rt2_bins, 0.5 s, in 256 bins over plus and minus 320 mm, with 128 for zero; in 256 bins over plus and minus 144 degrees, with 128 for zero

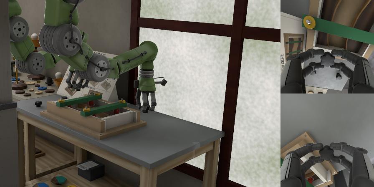R 506 -172 879, 1 -1 -100, -50 -87 0, 14, tips 19 -16 129, 18 14 129, -18 14 129, -18 -16 129. L 485 266 893, -1 0 -100, -98 -22 1, 15, tips 19 16 129, 18 -14 129, -18 -14 128, -18 15 129. Base. Camera -623 -1185 1333, 71 66 -24, 69 -73 4

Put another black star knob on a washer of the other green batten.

0 92 167 134 128 128 171 255 128 128 128 128 128 128 128 128 128 128 128 128 149 105 131 128 128 141 254 128 128 128 128 128 128 128 128 128 128 128 128 128 128 128
